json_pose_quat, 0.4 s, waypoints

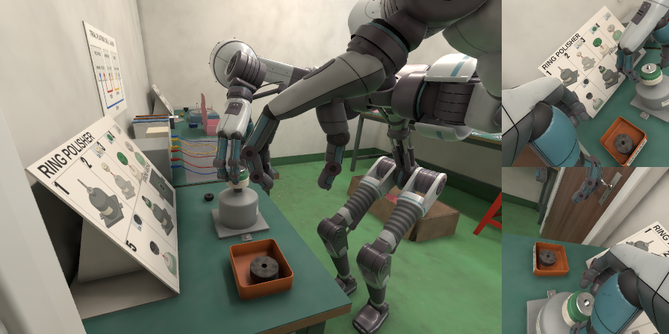R 702 0 152, 0 0 -100, 79 62 0, 59, tips 21 17 153, 34 97 155, 9 96 154. L 730 237 232, 1 -1 -100, -79 62 -1, 64, tips 21 -16 153, 30 -100 155, 6 -100 155. Camera 956 474 373, -49 -79 -37, -85 53 1
{"right": {"position": [0.702, 0.000, 0.152], "rotation": [0.000, -0.438, -0.899, 0.002], "gripper": 0.059, "thumb": [0.021, 0.017, 0.153], "index": [0.034, 0.097, 0.155], "middle": [0.009, 0.096, 0.154]}, "left": {"position": [0.730, 0.237, 0.232], "rotation": [0.003, -0.437, 0.900, -0.004], "gripper": 0.064, "thumb": [0.021, -0.016, 0.153], "index": [0.030, -0.100, 0.155], "middle": [0.006, -0.100, 0.155]}}

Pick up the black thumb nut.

{"right": {"position": [0.703, -0.009, 0.194], "rotation": [0.000, -0.444, -0.896, 0.002], "gripper": 0.057, "thumb": [0.021, 0.019, 0.153], "index": [0.033, 0.097, 0.155], "middle": [0.009, 0.097, 0.154]}, "left": {"index": [0.030, -0.099, 0.155]}}
